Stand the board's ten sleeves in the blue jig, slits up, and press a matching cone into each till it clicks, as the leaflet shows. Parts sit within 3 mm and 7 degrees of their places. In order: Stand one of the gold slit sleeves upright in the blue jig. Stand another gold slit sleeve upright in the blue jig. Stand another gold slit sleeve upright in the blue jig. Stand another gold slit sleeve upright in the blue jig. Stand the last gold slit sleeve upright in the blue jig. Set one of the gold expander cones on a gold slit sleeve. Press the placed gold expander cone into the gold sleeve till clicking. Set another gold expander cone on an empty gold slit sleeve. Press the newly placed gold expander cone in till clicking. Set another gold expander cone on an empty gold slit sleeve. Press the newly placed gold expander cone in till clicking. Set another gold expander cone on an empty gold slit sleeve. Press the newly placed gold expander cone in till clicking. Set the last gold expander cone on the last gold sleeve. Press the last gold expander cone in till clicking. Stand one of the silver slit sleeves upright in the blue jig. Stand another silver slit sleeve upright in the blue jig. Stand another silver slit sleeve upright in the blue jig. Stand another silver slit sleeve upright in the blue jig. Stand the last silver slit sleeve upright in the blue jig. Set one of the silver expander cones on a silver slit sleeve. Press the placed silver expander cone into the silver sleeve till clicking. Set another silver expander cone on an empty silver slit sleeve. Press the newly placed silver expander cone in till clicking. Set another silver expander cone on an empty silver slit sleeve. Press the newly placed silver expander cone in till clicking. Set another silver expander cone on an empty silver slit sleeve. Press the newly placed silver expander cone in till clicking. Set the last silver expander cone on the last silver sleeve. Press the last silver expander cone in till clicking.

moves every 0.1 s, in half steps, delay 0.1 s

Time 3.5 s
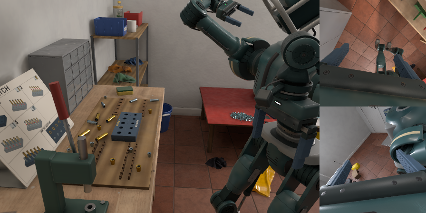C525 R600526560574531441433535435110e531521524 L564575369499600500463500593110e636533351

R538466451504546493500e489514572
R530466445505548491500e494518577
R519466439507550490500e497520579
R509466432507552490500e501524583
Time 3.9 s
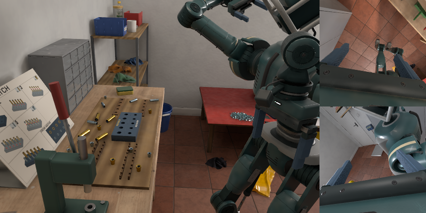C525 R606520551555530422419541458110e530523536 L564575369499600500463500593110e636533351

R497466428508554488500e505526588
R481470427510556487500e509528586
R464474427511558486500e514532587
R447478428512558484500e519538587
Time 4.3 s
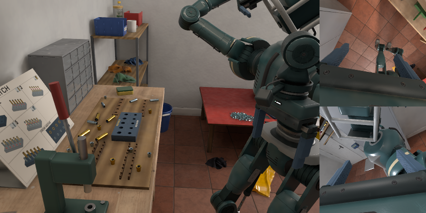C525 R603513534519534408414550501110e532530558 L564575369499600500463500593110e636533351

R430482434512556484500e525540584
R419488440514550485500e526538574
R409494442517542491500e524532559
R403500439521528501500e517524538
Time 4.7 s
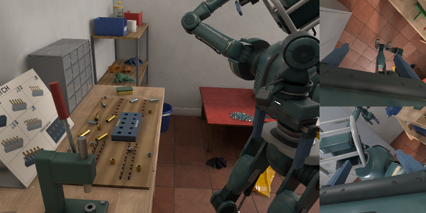C525 R587510521489544411426556536110e537537573 L564575369499600500463500593110e636533351

R401508433527516509500e508516521
R399518432530506515500e502510507
R398530434533500517500e497508500
R395542439534498516500e499508501
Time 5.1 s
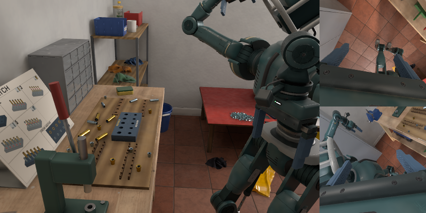C525 R568513509480559422426543551110e538539575 L564575369499600500463500593110e636533351

R395554445537494516500e497508500
R402564452539486517500e494508497
R411572452540476519500e490506490
R422578451540466519500e485504483
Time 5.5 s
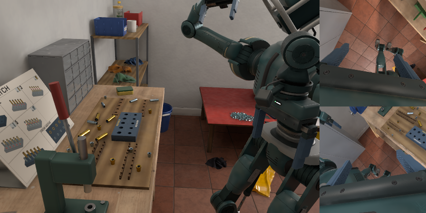C525 R547525498477576439419520555110e537541575 L564575369499600500463500593110e636533351

R434580454539458517500e484502476
R446578458537452516500e484500476
R454578462534450513500e484500474
R459578467533452512500e484500474
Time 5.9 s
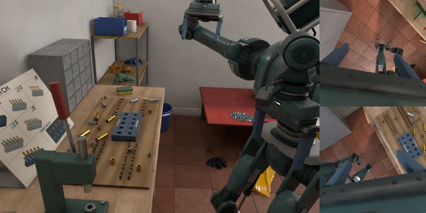C525 R532544489485590458403496526110e533542570 L564575369499600500463500593110e636533351

R462578473530454509500e485500475
R467578480529454508500e485502478
R470576485526456505500e487504479
R474574489524458504500e488504481
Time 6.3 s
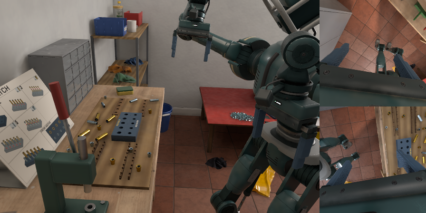C525 R525561484492596474401489492110e530542565 L564575369499600500463500593110e636533351

R479570494523460502500e490504482
R482564499520464502500e491504483
R484558502518466501500e492502485
R486554503517470500500e494500486
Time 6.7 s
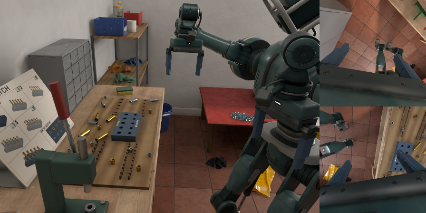C525 R521573484496599486406492467110e528543563 L564575369499600500463500593110e636533351

R489548503516474498500e494500486
R490542505513476498500e494504489
R493534504510480498500e496504493
R495528506508484500500e497502494
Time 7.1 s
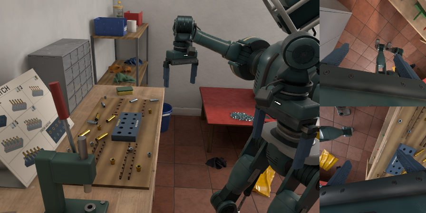C525 R519584485500600497415498447110e527544560 L564575369499600500463500593110e636533351

R496520504506488500500
R499512501503492500500
R499506501
R500502500
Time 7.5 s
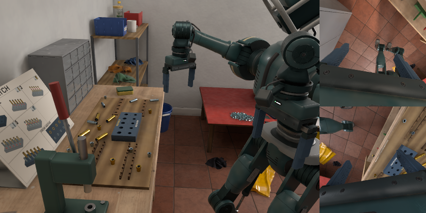C525 R518587485500600500418500442110e526544559 L564575369499600500463500593110e636533351

hold
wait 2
B503498497
B508493490
R497502500501500499500 B515486480
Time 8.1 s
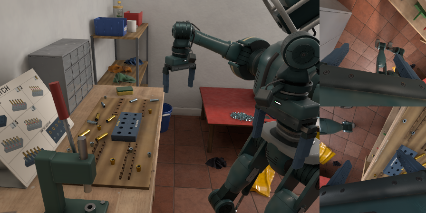C525 R518586486500600500418499443110e526544561 L563575369499600500464500593110e634533352

B521479471
B527473464
B532468458
B536465453
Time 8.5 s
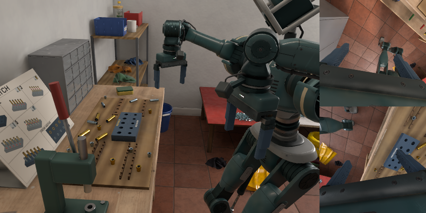C525 R508587498500600500414500449110e522544571 L545575378499600500471500596110e616533355

R499500501 B538462449
B538461448
B538461448
B537463450
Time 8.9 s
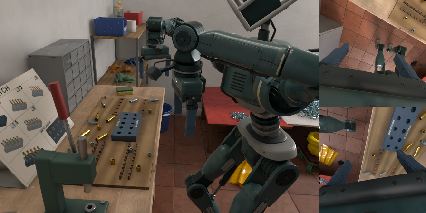C525 R490587528500600500407500463110e516544600 L508575404499600500486500599110e569533372

B535466453
B531469458
B526474464
B521479472
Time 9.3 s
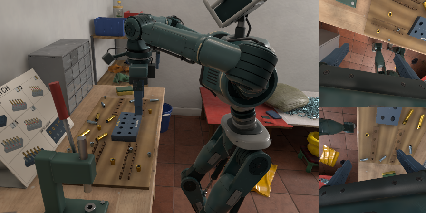C525 R480587551500600500403500475110e514544617 L483575426500600500498500600110e545533384

B515486480
B508492489
hold
hold
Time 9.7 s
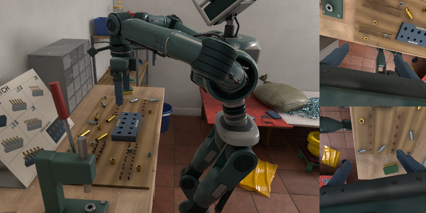C525 R477587564501600500402500481110e515544628 L471575439500600500504500600110e530533393

hold
hold
hold
hold
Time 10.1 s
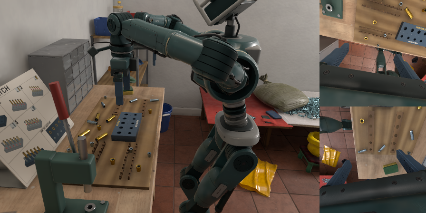C525 R477587563500600500402500481110e515544627 L472575439499600500504500600110e531533393

hold
L483514500500496500500
L462532502499488501500
L435560505496470502500
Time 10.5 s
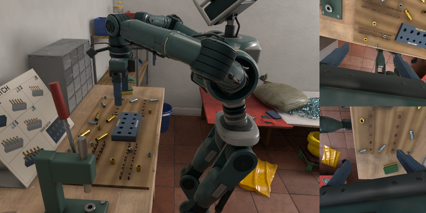C525 R477587564500600500402500481110e515544627 L468578439499600500501500600110e528533394

L417582507494454503460e436512530
L407596508493440504460
L407596508492432509460e423526543
L405596507490426510460e424532549
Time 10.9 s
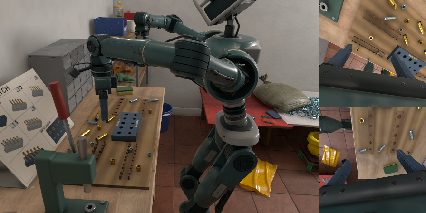C525 R477587564500600500402500481110e515544627 L452594441498600495468504595091e518535400

L405596507492422512460
L407596508493424513460
L407596508495430514463
L410594508495440514500
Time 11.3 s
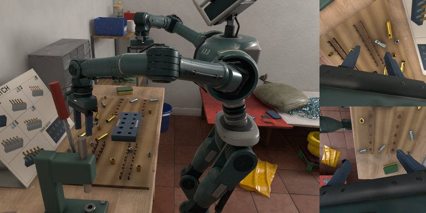C525 R477587564500600500402500481110e515544627 L433614442496599488424504565055e502542412

L415588508495452511500
L438564505497470509500
L463540504500486506500
L483514500
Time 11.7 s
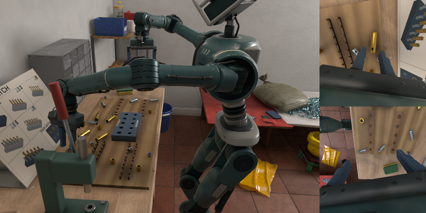C525 R477587564500600500402500481110e515544627 L419630444494599484408501539032e490553427

L494504500
hold
hold
L501508499487496505500
L504518496472490506500e492508517
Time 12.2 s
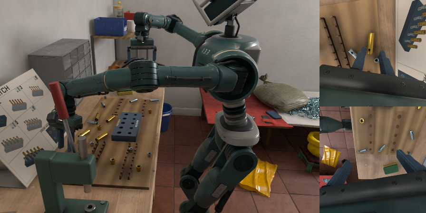C525 R477587564500600500402500481110e515544627 L417631444493599484408500539032e489555428

L506528497452486513500e485520533
L506534497441484519500e481538543
L504532498455488515500
L501526499478494509500
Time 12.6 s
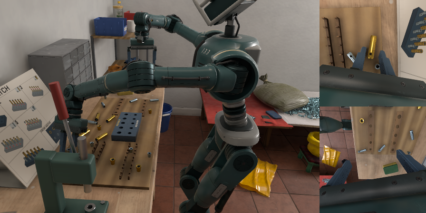C525 R477587564500600500402500481110e515544628 L419637443486586452404501529032e486561436

L500516497
L501512499499500501468
hold
L500502500
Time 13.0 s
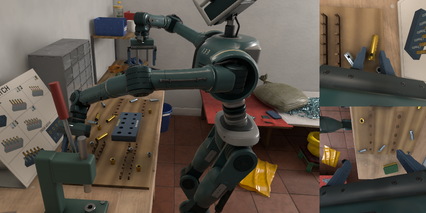C525 R477587564500600500402500481110e515544627 L419640443485583447404500527029e485562437

hold
hold
hold
L501498501
L503486503501500499500
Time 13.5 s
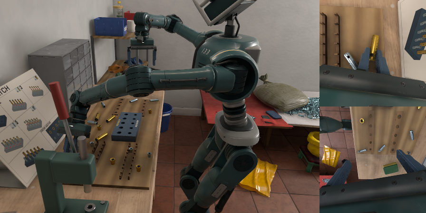C525 R477587564500600500402500481110e515544627 L419640443485583447404500527016e485562437

L510472510507498498500
L539460540528496499500
L570454572552492497500
L589456592578488491500
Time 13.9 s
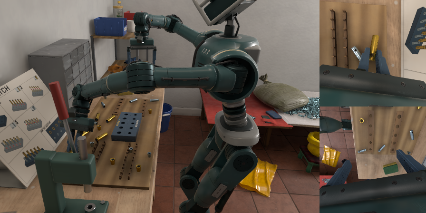C525 R477587564500600500402500481110e515544628 L426633451487592463403496525016e489556428

L593460599596484486500
L595466601603484484500
L596466602604484483500
L593470599591486482500e564546426
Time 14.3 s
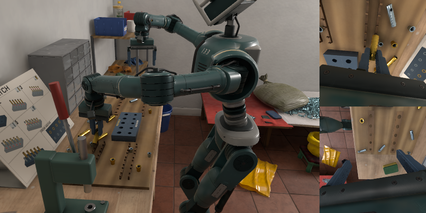C525 R477587563500600500402500481110e515544628 L446625470498596529401494511016e502560406

L588474594573488484500e551538446
L563486568546494489500e530522471
L536498537522498494500e514514488
L513500515e506510497
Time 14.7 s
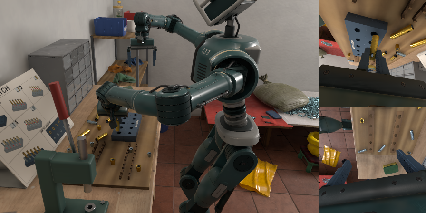C525 R477587564500600500402500481110e515544627 L459622484503579561400500505016e510565399

Le501506499
hold
hold
L497508500501500501500
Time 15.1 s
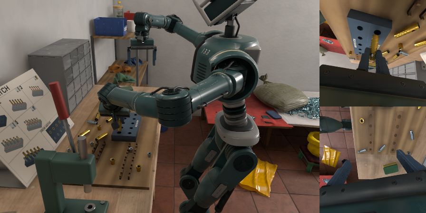C525 R477587564500600500402500481110e515544627 L460622485503579561400500505016e510566399

L494516500503500503500
L497518500503500503500
L499514501
L500510503504500501500
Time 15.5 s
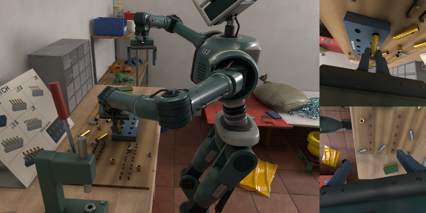C525 R477587564500600500402500481110e515544627 L459625485502578563400499505016e510567399

L499506501510500501500
L500502497523500499500
L500502492534500499500
L498504490540500499500
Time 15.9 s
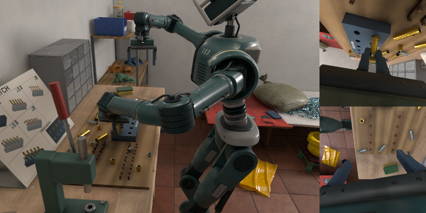C525 R477587563500600500402500481110e515544627 L459626484502568573400498505016e513572396

L498506490537500499500
L500512494523498499500
L499516499
L500514500501500501500
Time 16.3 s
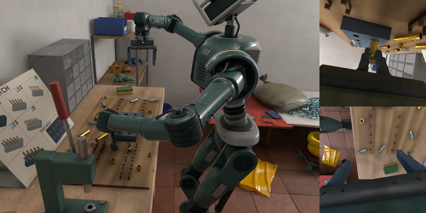C525 R477587564500600500402500481110e515544627 L459628482502555584400498504016e517578395

L500510500
L499506501
hold
hold
R503508517 L500500500500500500510
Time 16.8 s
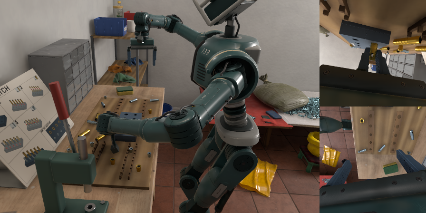C525 R477587564500600500402500481110e515544627 L459630482502555584400498504016e516578395

R508522538 L499498499
R515544572 L500488492
R520564596 L500472486499500501500
R523576607 L495450482492502503500
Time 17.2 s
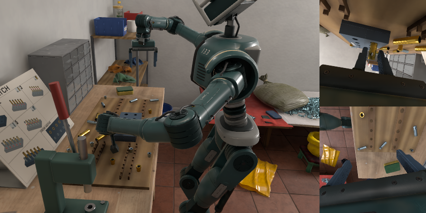C525 R479593574500600500402500481110e524551637 L459628481503555584400498504026e517577394

R523578607 L490436488482504505500e496454496
R523576604 L482442522468506508500
R520572596500500500500 L473458557456508511497
R515554569 L470482584449512513500
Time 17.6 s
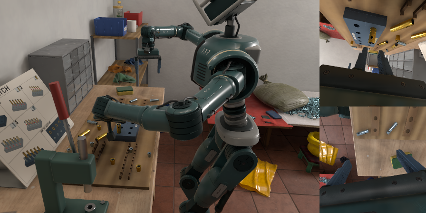C525 R485609596500600500402500481110e543560646 L456616482502568574400494508024e511567398

R508534541 L469498589444514513500
R503514517 L470512590441516513500
L473518587441516513500e412440643
L474526588441518510500
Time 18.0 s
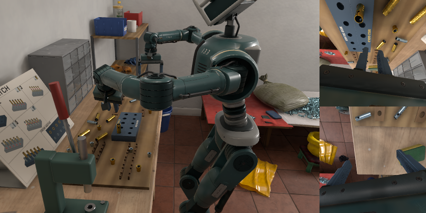C525 R486615603500600500402500481110e547562648 L451616499501589546402491519023e496559414

L476534587444516507500
L477550586449516504500
L478558576458514504500
L487552551472510504500
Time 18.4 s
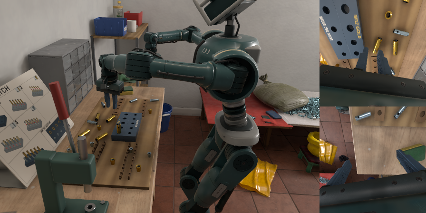C525 R486615604500600500402500481110e547562648 L446623517499600508406496533023e484553449

L495540526484504502500
L500522506
hold
L500502500
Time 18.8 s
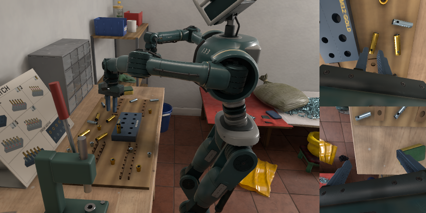C525 R486615604500600500402500481110e547562648 L444631524498600494407500537023e483558465

hold
L500502500500500500504
L500508500489500503500
L500518500475500509500
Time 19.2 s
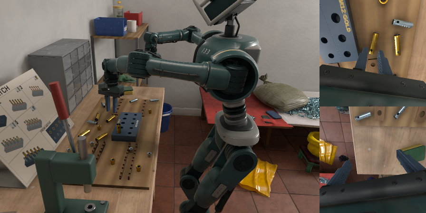C525 R486615603500600500402500481110e547562648 L444632524497600491407500537027e483558467

L500528500454502517500
L499530501443500523500
L500528503455500518500e524534586
L500522500478500512500e511532541
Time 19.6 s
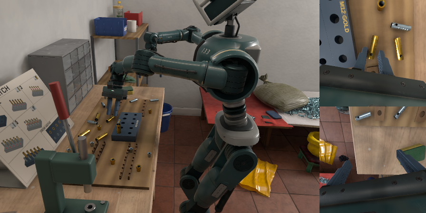C525 R486615604500600500402500481110e547562648 L444638524485590460407501537027e488562485

R499500499e499498499 L498518496493500504500
Re499492499 L499510499499500501473
hold
hold
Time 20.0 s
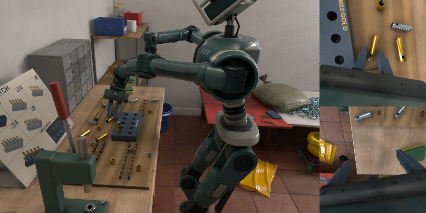C525 R486615604500600500402500481110e547561647 L444640524483589457407500537021e488565486

hold
hold
L500488500503500500500
L501472501510498498500
L506452500534492496500
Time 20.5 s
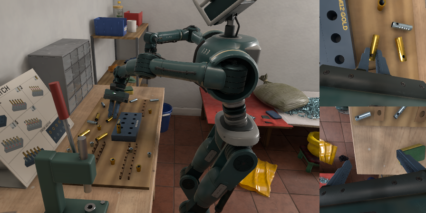C525 R486615604500600500402500481110e547561648 L444640524483589458407500537016e488564486

L513440501561488494500
L523436502583482491500
L534442508592480485500
L541452512596480480500
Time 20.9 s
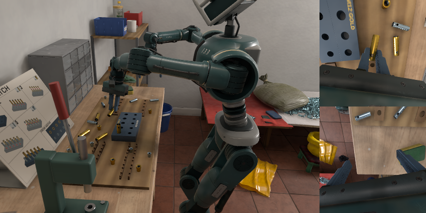C525 R486615604500600500402500481110e547561648 L447627524489599500404490526016e483555453

L548460513594480476500
L555476511584482475500
L554492510570486478500
L537506507546492486500
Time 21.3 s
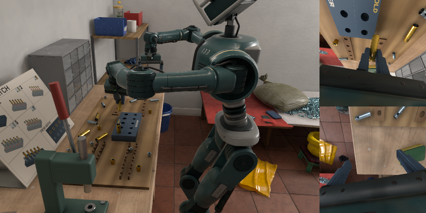C525 R486615603500600500402500481110e547561648 L456620526499585553401494509016e488564430

L518512504524496492500
L506510503508498497500
L501506501
hold
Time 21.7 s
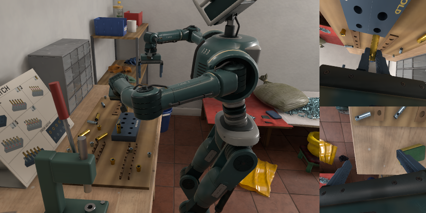C525 R486615604500600500402500481110e547561648 L461622527502571570400499504016e492574422

hold
L500508500
L500514500499500499500
L500516500
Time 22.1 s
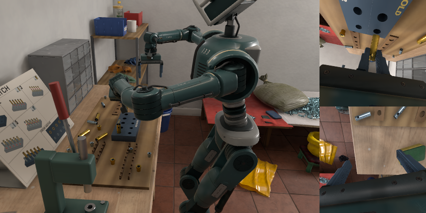C525 R486615604500600500402500481110e547561648 L461623527503572570400499504016e492574422

L500512500
L500510500503500500500
L499506501510500498500
L500504497523500499500
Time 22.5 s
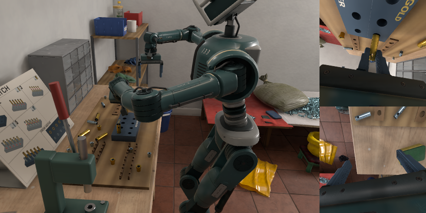C525 R486615604500600500402500481110e547561648 L461625527503570571400500504016e492577422

L500502492534500499500
L501502490540500499500
L500504489537500499500
L498510493524500501500
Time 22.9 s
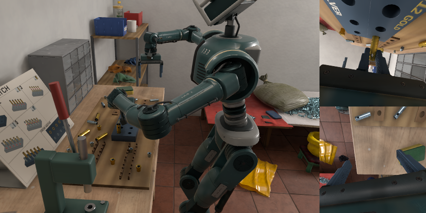C525 R486615603500600500402500481110e547561648 L461626525504550586400500504016e500589415

L500516497
L500514500
L500510500
L500506500
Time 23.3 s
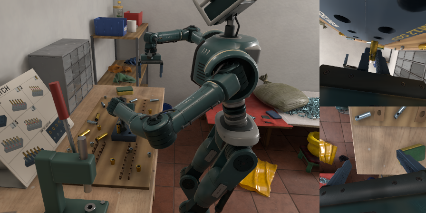C525 R486615604500600500402500481110e547561648 L461629524504547588400499504016e502593415

hold
hold
L500500500500500500510
hold
